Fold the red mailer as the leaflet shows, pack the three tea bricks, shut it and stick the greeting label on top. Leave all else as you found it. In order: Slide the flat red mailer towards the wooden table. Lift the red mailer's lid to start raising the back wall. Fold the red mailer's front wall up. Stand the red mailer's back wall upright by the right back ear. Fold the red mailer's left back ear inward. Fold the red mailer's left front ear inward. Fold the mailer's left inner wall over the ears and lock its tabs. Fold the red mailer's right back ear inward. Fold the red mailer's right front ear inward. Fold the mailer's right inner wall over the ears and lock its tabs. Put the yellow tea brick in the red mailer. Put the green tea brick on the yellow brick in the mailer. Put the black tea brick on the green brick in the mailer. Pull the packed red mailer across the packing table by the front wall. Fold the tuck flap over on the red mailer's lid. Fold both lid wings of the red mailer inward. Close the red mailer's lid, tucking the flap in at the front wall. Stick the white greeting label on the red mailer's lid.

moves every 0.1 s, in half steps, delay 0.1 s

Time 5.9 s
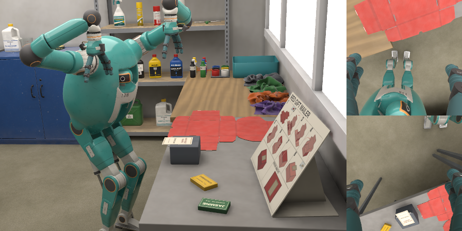C518 R417590682501600501550499587126t500425646i512574647m488574647e351565681 L497580748500600501452501412126t500575645i512426647m488426647e513549814

R505506488503504495500e495516497
R505508485505504493500e495518497
R505508482503504492500e493516498
R507512481505506490500e493518498
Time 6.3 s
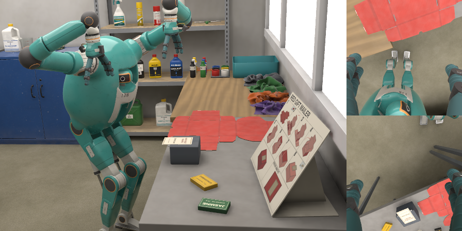C518 R418591679505600504552494585126t500425646i512574647m488574647e350568681 L497580748500600501452501412126t500575645i512426647m488426647e513549814

R508514479506506489500e493522498
R508516476506506489500e493524498
R511518474505506488500e495526497
R513520472506508486500e496530496
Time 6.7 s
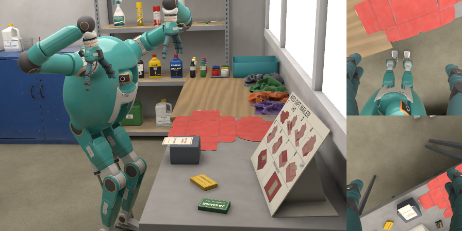C518 R421595674514599508555485582126t500425646i512574647m488574647e349572681 L497580748500600501452501412126t500575645i512426647m488426647e514549814

R516524473508508488500e497534494
R520528471509506486500e502536493
R524530470508504485500e506536492
R527534470508504485500e506540492
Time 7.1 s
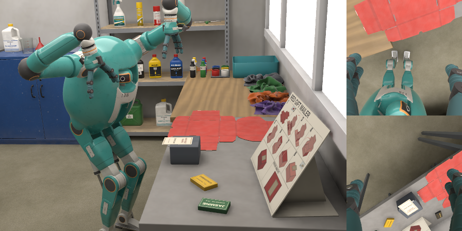C518 R425600668525596514557474578126t500425646i512574647m488574647e349579679 L497580748500600501452501412126t500575645i512426647m488426647e513549814

R533536473511504485500e512542489
R538540474511504485500e518544487
R544542477509502486500e522546488 Le500502497
R549544480509500486500e531546486
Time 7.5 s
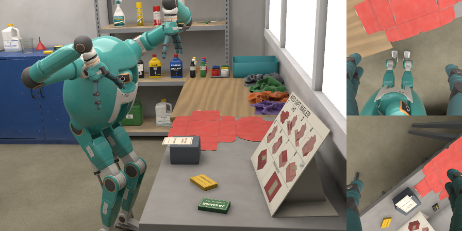C518 R433609663535591520556462574126t500425646i512574647m488574647e351588677 L497580748500600501452501412126t500575645i512426647m488426647e513549814

R558542483508500485500e532544488
R564548488508498488500e539544487
R570546494508496488500e546540486
R575544500506494489500e550538487
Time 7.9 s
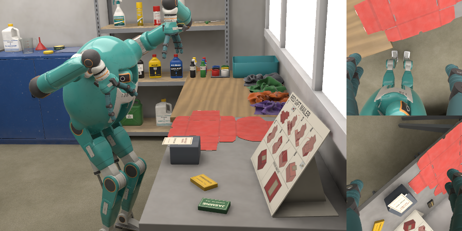C518 R447619660543586527550452572126t500425646i512574647m488574647e359598674 L497579748501600501452501412126t500575645i512426647m488426647e514549814

R580542506505494490500e556534488
R587540511502492490500
R590540516500490492500
R592532522500488492500e569518490
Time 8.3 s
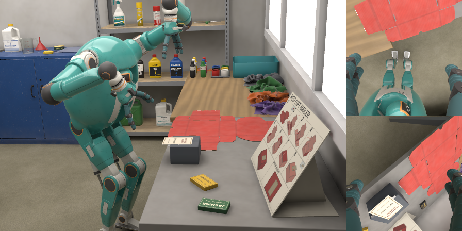C518 R465628662547582533542446573126t500425646i512574647m488574647e371605671 L497580748501600501452501412126t500575645i512426647m488426647e514549814

R592528528499488493500e570510491
R592524533495486494500e573504494
R591520536492486494500e572496497
R587516537490486495500e569492500
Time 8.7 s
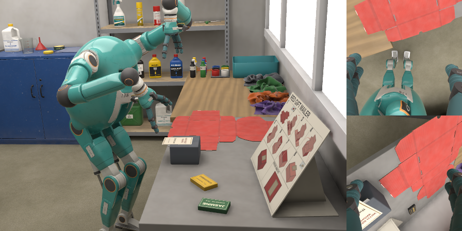C518 R486634669547580536532446578126t500425646i512574647m488574647e387607669 L497579748501600501452501412126t500575645i512426647m488426647e514549814

R583512539489486497500e568488501
R579508537486486496500e566482502
R576504537485484495500e566476505
R572500535483486496500e562472506
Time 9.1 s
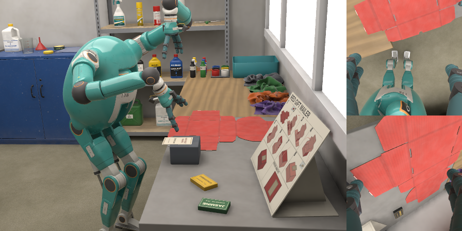C518 R504636677546582534521453586126t500425646i512574647m488574647e403605669 L497580748501600501452501412126t500575645i512426647m488426647e514549814

R566498535483486496500e559470509
R559496530482488498500e555468510
R555488526480488496500e550464511
R550490523480488496500e546466512
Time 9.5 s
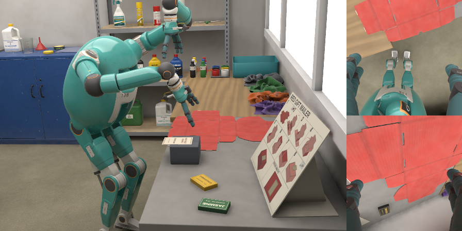C518 R518636684544586527511465593126t500425646i512574647m488574647e417598671 L497579748501600501452501412126t500575645i512426647m488426647e513549814

R547486520480490496500e542466514
R540488515482492498500e536466513
R536488513482492498500e530468513
R532484509483492496500e528468513
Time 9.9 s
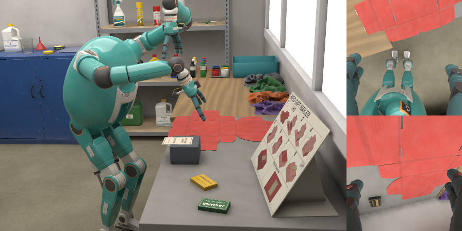C518 R528633688544588518502479598126t500425646i512574647m488574647e426590674 L497580748500600501452501412126t500575645i512426647m488426647e514549814

R528484507485492498500e522472513
R524486506486494496500e521474511
R520488504487496498500e516478509
R515486502490496498500e512482508
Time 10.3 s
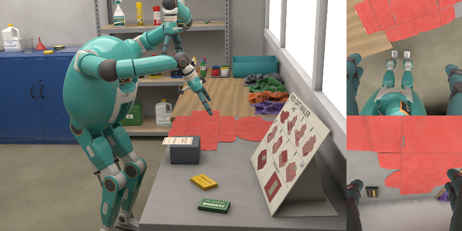C518 R534630689546588510497490599126t500425646i512574647m488574647e432584677 L497580748501600501452501412126t500575645i512426647m488426647e514549814

R511492501493496498500e508486506
R508492500493498498500
R504496502
hold
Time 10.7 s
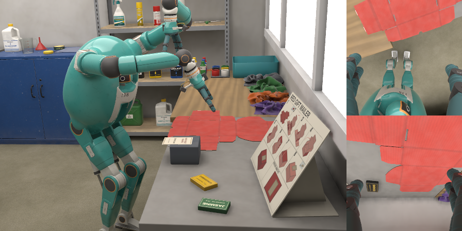C518 R536628690546588506495496600126t500425646i512574647m488574647e434581679 L497579748501600501452501412126t500575645i512426647m488426647e513549814

hold
R503502503 L517518498500472500500e499484514
R505504506 L536534498500444500500e499474525
R505506509 L544540498500432500500e502484520
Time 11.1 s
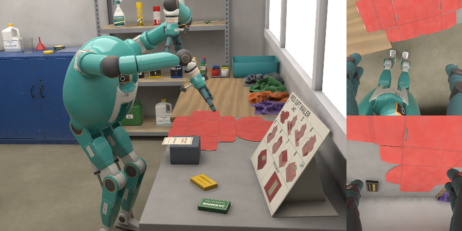C518 R537628690547588506495496600126t500425646i512574647m488574647e435581679 L500582747501600501465501406126t500575645i512426647m488426647e513548816

R505504509 L543540497500432500500
R507504507 L541538498499434499500
R505508509 L541542498500434500500
R505508509 L543542497500432500500
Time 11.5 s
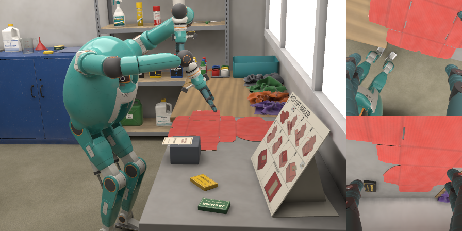C518 R538629692547588506495496600126t500425646i512574647m488574647e436581680 L509591747500600501515501401126t500575645i512426647m488426647e515547819

R504508507 L543540497500432500500
R504510504 L543540497499434499500
R503510503 L541540498499434499500
R501510501 L541540498500434500500
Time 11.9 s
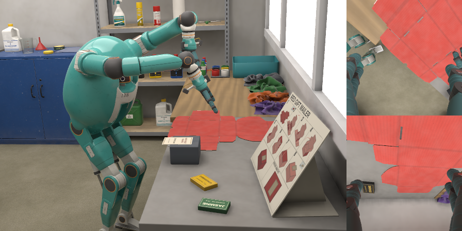C518 R539631693546588506495496600126t500425646i512574647m488574647e437582680 L518600746500600501562500421126t500575645i512426647m488426647e517551820

R500510503 L543540497500434500500
R501512501 L541540498500434500500
R501512501 L541540498500432500500
R500512500 L541542498500432500500
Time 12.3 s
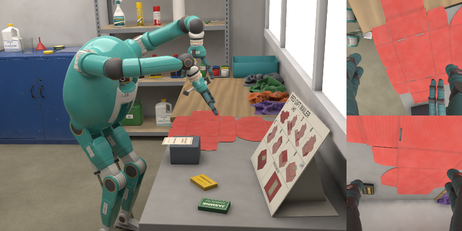C518 R539634694547588506495496600126t500425646i512574647m488574647e437583680 L528609746500600501592500462126t500575645i512426647m488426647e519554819

R500512500 L540540497499434499500
R500512500 L540540497500434500500
R500510500 L543542497500434500500
R500510500 L543542497500432500500
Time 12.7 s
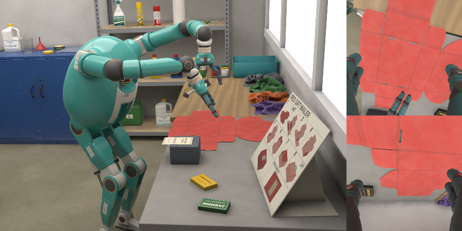C518 R539636694546588506495496600126t500425646i512574647m488574647e437584680 L537618745500600501599500512126t500575645i512426647m488426647e520559818

R500510500 L541540498500432500500
R500512500 L541540498500434500500
R500512500 L541546498499436499500
R500512500 L533572498499448499500
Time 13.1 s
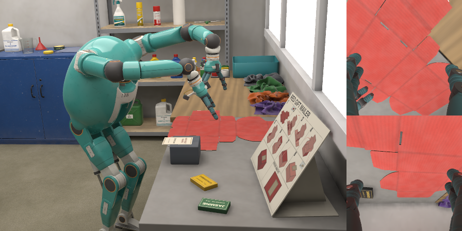C518 R539639694547588506495496600126t500425646i512574647m488574647e437586680 L546627745499600500581500559126t500575645i512426647m488426647e520564815

R500510500 L523590498500462500500
R500508500 L511562498500480500500
R500502500 L504520499
hold
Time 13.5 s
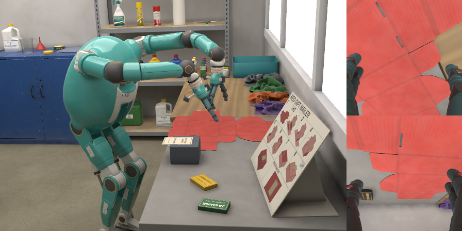C518 R539641694546588506495496600126t500425646i512574647m488574647e437587680 L550641744500600500564500577126t500575645i512426647m488426647e521573812

hold
R497544497500498500500 L500542497500500500500
R492584494 L502582496500498500500
R492592494 L500590494
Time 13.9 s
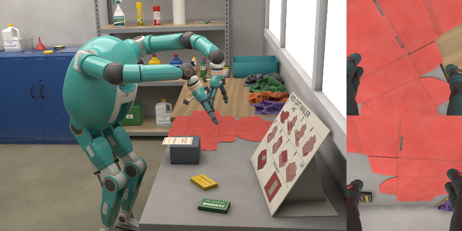C518 R538647694546588506494496600126t500425646i512574647m488574647e437588680 L550647744500600500564500577126t500575645i512426647m488426647e521575812

R496572496 L502568496
R496556498 L499554499
R497540500 L500540500
R500522500 L500522500
